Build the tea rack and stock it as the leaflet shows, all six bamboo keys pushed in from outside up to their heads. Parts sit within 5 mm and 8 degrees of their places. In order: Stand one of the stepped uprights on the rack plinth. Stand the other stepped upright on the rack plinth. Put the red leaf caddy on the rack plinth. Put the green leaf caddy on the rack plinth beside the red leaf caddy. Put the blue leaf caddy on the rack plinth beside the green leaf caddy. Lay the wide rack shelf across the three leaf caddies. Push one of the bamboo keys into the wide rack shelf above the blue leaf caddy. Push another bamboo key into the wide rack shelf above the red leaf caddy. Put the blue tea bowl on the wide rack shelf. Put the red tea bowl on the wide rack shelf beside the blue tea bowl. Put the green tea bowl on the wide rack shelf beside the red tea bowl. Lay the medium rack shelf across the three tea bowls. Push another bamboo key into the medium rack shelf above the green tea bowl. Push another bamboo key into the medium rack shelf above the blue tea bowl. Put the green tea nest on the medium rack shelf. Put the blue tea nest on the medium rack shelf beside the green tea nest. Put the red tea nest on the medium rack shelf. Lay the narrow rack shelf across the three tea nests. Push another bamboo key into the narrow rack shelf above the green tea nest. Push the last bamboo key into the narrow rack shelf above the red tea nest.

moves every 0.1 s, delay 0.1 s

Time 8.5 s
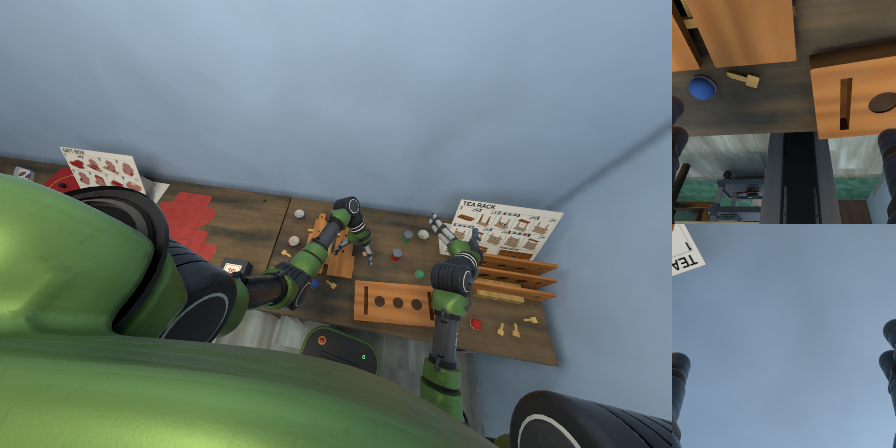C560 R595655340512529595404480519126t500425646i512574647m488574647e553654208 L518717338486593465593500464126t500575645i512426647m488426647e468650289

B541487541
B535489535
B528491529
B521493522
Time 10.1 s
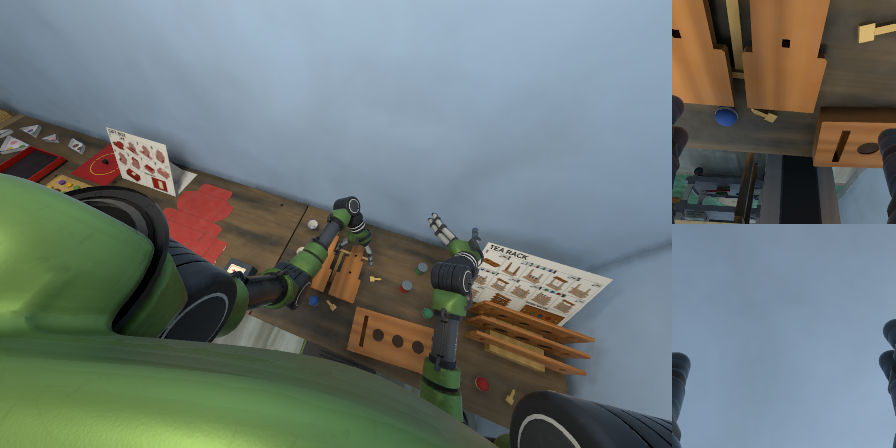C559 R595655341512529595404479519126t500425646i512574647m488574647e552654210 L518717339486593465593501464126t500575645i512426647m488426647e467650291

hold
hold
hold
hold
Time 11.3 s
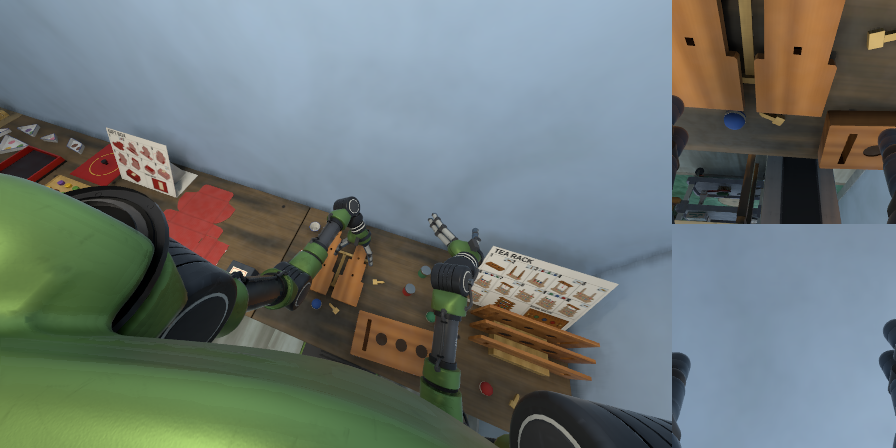C560 R596655340513529595404480519126t500425646i512574647m488574647e554654208 L519717338487593465593500464126t500575645i512426647m488426647e469650289

R499503500e500504501 L499503500e501503501
R499510500e500511501 L499510500e500510501
R499519499e500519500 L499519499e500519501
R499525499e500524500 L499526499e501524501
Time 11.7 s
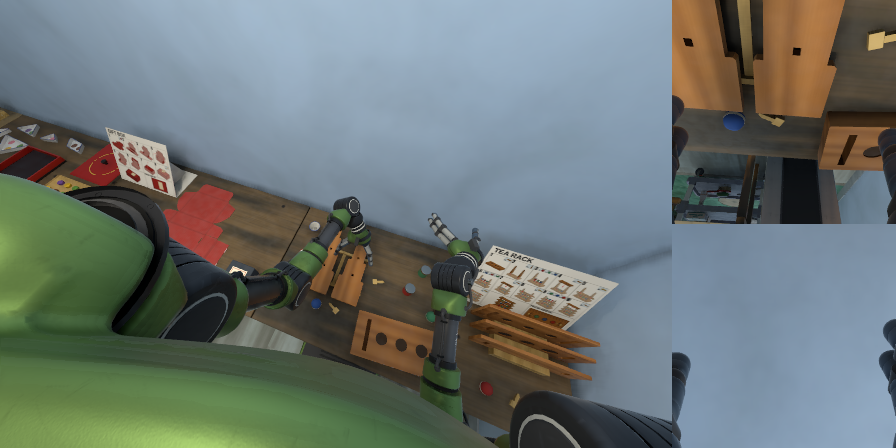C560 R596655340513529595404480519126t500425646i512574647m488574647e554654208 L519717338486593465593500464126t500575645i512426647m488426647e469650289

R500527498e500526500 L500527499e501525501
R500524499e500526501 L500524499e500525501
R500516499e500520502 L500516499e500520500
L499507499
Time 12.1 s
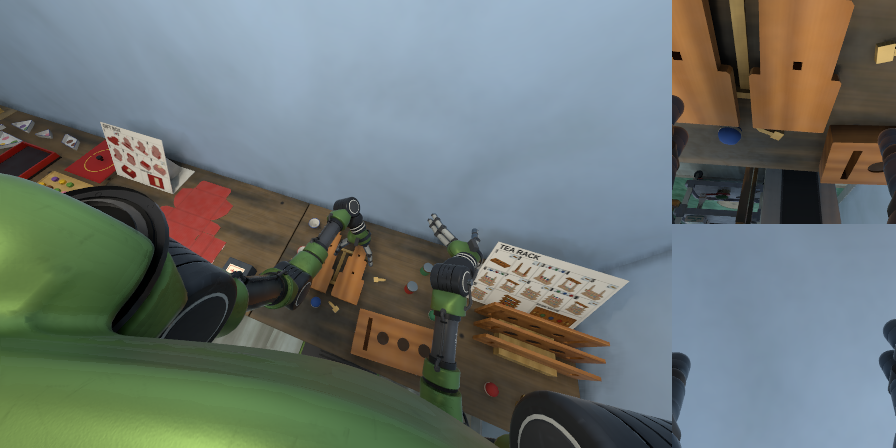C560 R596656340513529595404480519126t500425646i512574647m488574647e554654208 L519718338486593465593500464126t500575645i512426647m488426647e469650290

hold
hold
hold
R499500499
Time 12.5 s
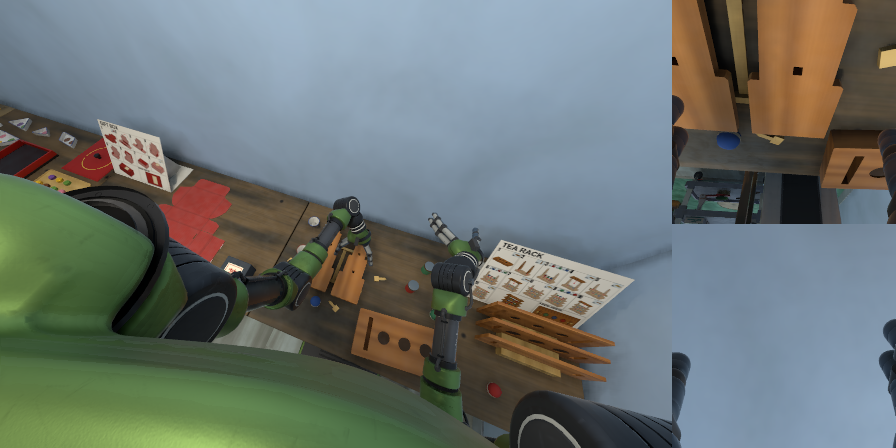C560 R596655340513529595404480519126t500425646i512574647m488574647e554654208 L519717338486593465593500464126t500575645i512426647m488426647e469650289

hold
L501506497503500499500t500492500i500509500m500509500
L503516493507499497500t500493502i500503501m500503501
L504525489511499496500t500487504i500509503m500509503
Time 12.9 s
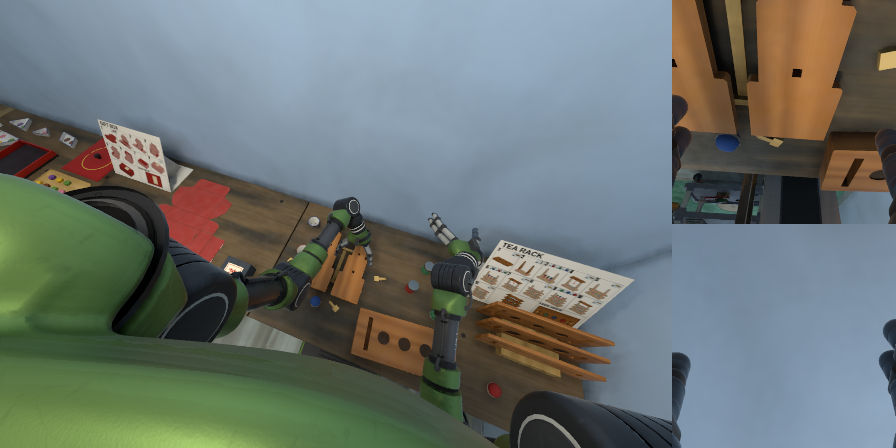C560 R596655340513529595404480519126t500425646i512574647m488574647e554654208 L519718338487593467593500464123t500571646i512431647m488431647e469650289

L505527488513499495500t500497499i500504499m500504499
L503522490511499496500t500500498i500502499m500502499
L502513494t500502497i500500498m500500498
Lt500499500i500501500m500501500
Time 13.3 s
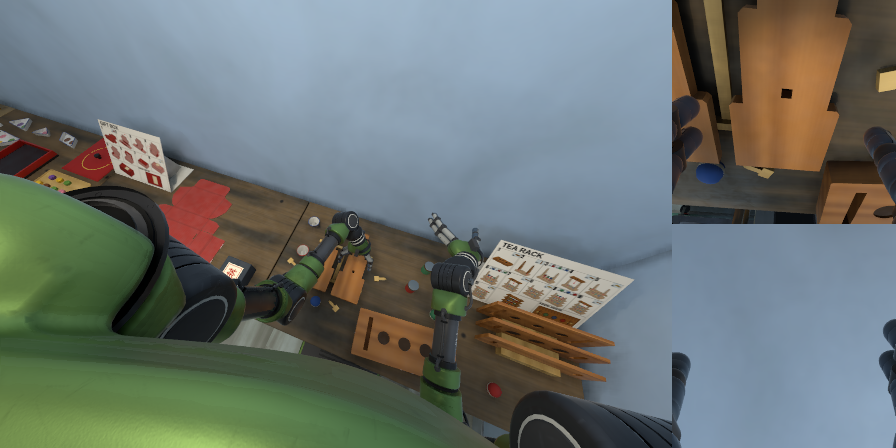C560 R596655340513529595404480519126t500425646i512574647m488574647e554654209 L521727335492598479594500465114t500566646i512435647m488435647e465653281

Lt500486503i500511502m500511502
Lt500498500i500502500m500502500
Lt500494501i500504501m500504501
L499506499t500501499i500500499m500500499
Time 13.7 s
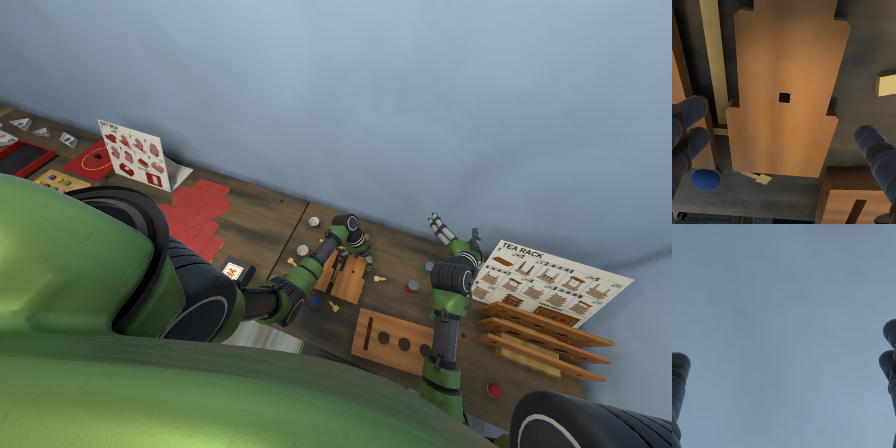C560 R596655340513529595404480519126t500425646i512574647m488574647e554654208 L521728335492598480594500466102t500560647i512440648m488440648e465653280

L500518499t500504499i500497499m500497499
L500529499501500500500
L500535500
L499534500t500502499
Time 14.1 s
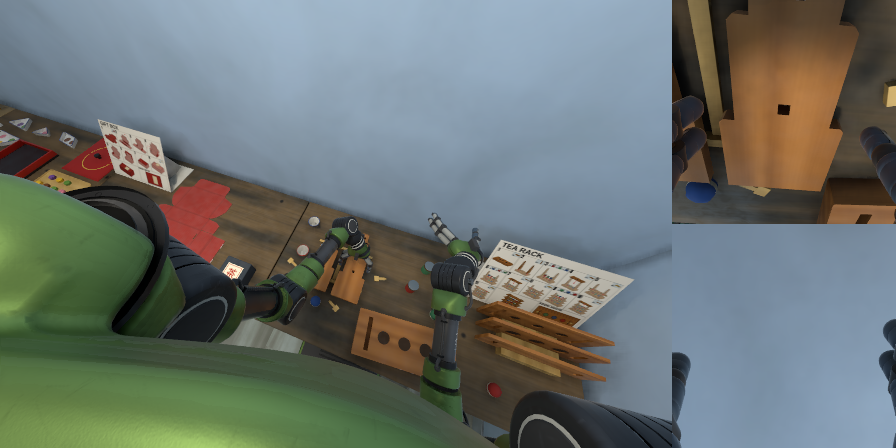C560 R596655341513529595404480519126t500425646i512574647m488574647e554654209 L521735335492598481594501466108t500563646i512438647m488438647e466653282

L499530500
L499521499
hold
L500504499
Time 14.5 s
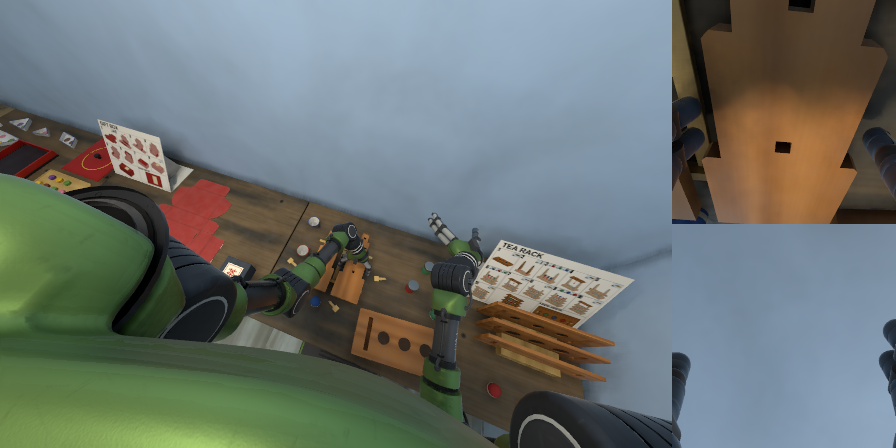C560 R596655340513529595404480519126t500425646i512574647m488574647e554654208 L521745335492598481594501466110t500564645i512437647m488437647e468651285

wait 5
L499499500
hold
hold
hold
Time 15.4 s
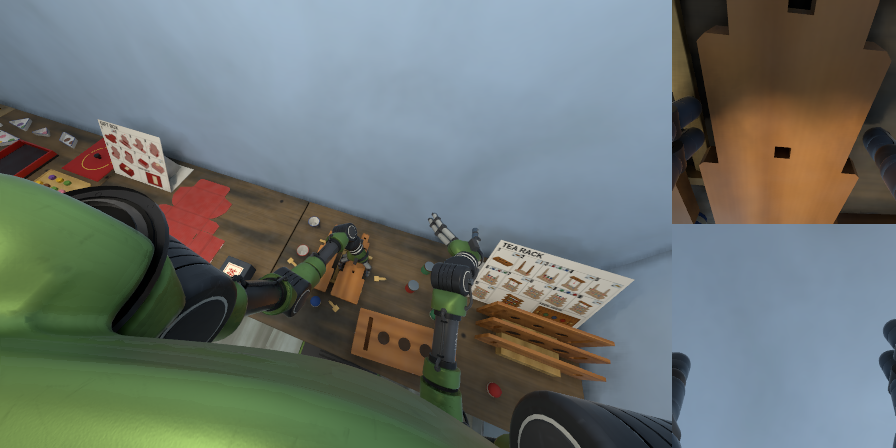C560 R596655340513529595404480519126t500425646i512574647m488574647e554654208 L521745335492598481594501466110t500564645i512437647m488437647e468651286

Lt500495500i500503500m500503500
Li500504500m500504500
Lt500495500i500504500m500504500
Lt500495500i500504500m500504500
Lt500495500i500504500m500504500
